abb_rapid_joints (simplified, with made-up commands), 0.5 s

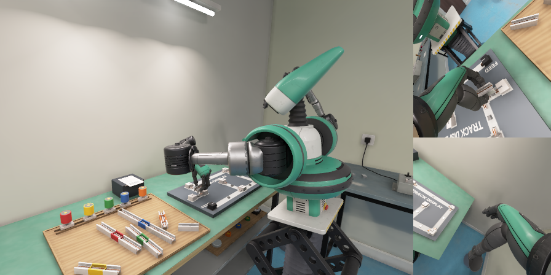R joints 131 88 -63 111 -81 112 -156, 329 -400 1266, 0 0 -100, 100 0 0, 96, tips 15 -12 123, 21 106 124, 4 106 125, -13 107 122, -28 104 102. L joints 89 32 -89 87 110 -99 -124, 443 97 890, 13 -9 -99, 99 4 13, 17, tips 15 -32 123, 23 -64 125, 7 -65 124, -10 -42 56, -22 -41 51. Torso joints 239. Base. Camera -231 833 1351, 64 -74 -21, -75 -66 3
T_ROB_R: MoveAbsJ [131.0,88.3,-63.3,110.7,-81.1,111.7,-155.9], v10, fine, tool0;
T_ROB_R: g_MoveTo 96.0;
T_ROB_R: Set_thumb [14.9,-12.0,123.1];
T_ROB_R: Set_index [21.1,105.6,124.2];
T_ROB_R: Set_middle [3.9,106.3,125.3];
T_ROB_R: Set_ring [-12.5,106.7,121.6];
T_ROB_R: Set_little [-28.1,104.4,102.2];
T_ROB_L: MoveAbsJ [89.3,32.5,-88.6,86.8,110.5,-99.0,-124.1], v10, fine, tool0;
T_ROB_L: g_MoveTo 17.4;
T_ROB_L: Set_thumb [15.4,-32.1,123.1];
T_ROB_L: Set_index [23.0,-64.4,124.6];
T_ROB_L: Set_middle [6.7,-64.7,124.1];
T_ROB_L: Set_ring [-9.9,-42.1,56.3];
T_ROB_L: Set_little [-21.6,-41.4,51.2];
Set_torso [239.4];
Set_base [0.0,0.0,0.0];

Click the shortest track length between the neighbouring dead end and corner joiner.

T_ROB_L: MoveAbsJ [87.9,33.3,-88.3,86.7,110.4,-97.7,-125.5], v20, fine, tool0;
T_ROB_L: g_MoveTo 2.8;
T_ROB_L: Set_thumb [18.4,-61.1,110.1];
T_ROB_L: Set_index [21.1,-48.1,118.6];
T_ROB_L: Set_middle [5.2,-50.1,117.9];
T_ROB_L: Set_ring [-10.4,-41.7,56.8];
T_ROB_L: Set_little [-20.9,-40.6,51.8];
Set_base [0.0,0.1,0.0];
